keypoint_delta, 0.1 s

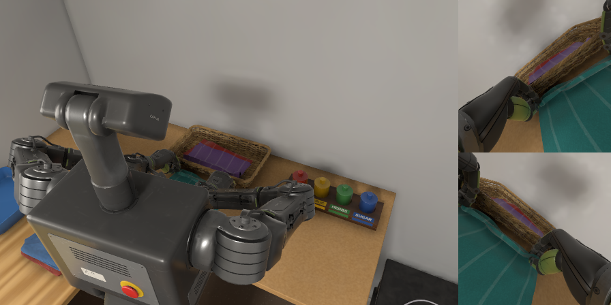R -75 947 872, 12 93 34, 38 -36 85, 0, tips 15 43 123, 21 57 125, 4 56 124, -13 52 122, -28 54 110. L -249 948 980, 21 94 28, -51 35 -79, 0, tips 15 -48 121, 22 -56 125, 4 -52 123, -12 -50 121, -28 -52 109. Base. Camera 971, -3 66 75, 100 5 0

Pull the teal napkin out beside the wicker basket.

R500500500499502495502499503t502517493i499487495m500496498r500500500l500500500 L500499500500501500500501500t502488494i498513495m500502499r500500500l500499500
